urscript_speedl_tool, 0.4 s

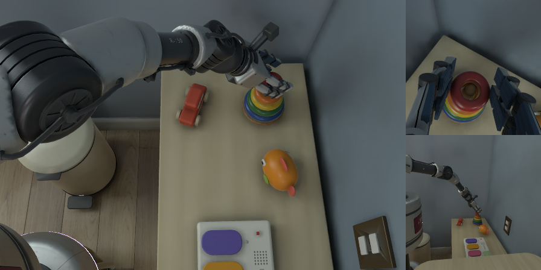R 173 723 433, 62 75 21, 33 0 -94, 56. Camera 879, 1 93 37, 100 -1 0

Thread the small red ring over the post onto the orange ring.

speedl(in_tool([-0.028, -0.001, 0.033, 0.00, 0.00, 0.00]), a=5)
rq_move(165)
